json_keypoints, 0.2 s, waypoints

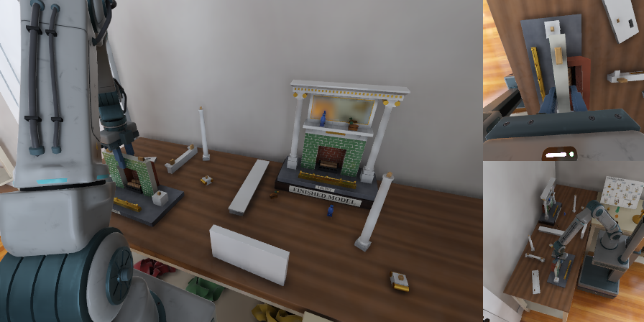R 439 334 136, 0 1 -100, 100 -3 0, 28. Base. Camera -16 -258 525, 79 33 -52, 37 -93 -2
{"arm": {"points": [438.8, 332.7, 255.8, 415.0, 334.5, 135.8, 462.9, 332.9, 135.8]}, "base": [0.0, 0.0, 0.000]}

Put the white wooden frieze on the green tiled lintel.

{"arm": {"points": [438.8, 332.6, 270.7, 411.6, 334.8, 150.6, 466.4, 332.9, 150.7]}}
